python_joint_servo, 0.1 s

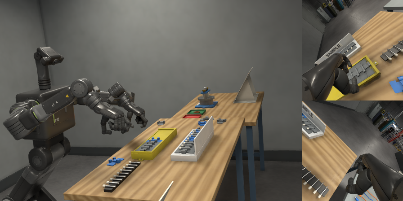R joints 94 55 -65 71 79 -78 4, 600 -403 231, 0 0 -100, 99 17 0, 21, tips 17 22 106, 17 73 107, 6 44 74, -10 40 66, -22 39 60. L joints 80 19 -67 101 47 -96 66, 512 11 138, -1 -2 -100, -100 7 1, 22, tips 16 -21 107, 17 -73 108, 6 -43 74, -10 -40 66, -22 -39 59. Torso joints 291. Base. Camera 1172 -1534 580, -34 92 -18, 94 33 -11
right.servo_j([1.635, 0.958, -1.133, 1.235, 1.375, -1.358, 0.072])
right.gripper.move(0.021)
right.move_thumb(0.017, 0.022, 0.106)
right.move_index(0.017, 0.073, 0.107)
right.move_middle(0.006, 0.044, 0.074)
right.move_ring(-0.010, 0.040, 0.066)
right.move_little(-0.022, 0.039, 0.060)
left.servo_j([1.405, 0.337, -1.177, 1.765, 0.824, -1.684, 1.159])
left.gripper.move(0.022)
left.move_thumb(0.016, -0.021, 0.107)
left.move_index(0.017, -0.073, 0.108)
left.move_middle(0.006, -0.043, 0.074)
left.move_ring(-0.010, -0.040, 0.066)
left.move_little(-0.022, -0.039, 0.059)
torso.move(0.291)
base.move(0.000, 0.000, 0.000)

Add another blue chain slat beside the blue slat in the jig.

right.servo_j([1.637, 0.951, -1.136, 1.231, 1.372, -1.358, 0.074])
right.gripper.move(0.022)
right.move_thumb(0.017, 0.021, 0.106)
right.move_ring(-0.010, 0.040, 0.067)
right.move_little(-0.021, 0.040, 0.059)
left.servo_j([1.403, 0.342, -1.175, 1.763, 0.825, -1.679, 1.155])
left.move_ring(-0.010, -0.041, 0.066)
left.move_little(-0.021, -0.039, 0.059)
base.move(-0.020, -0.044, -0.014)
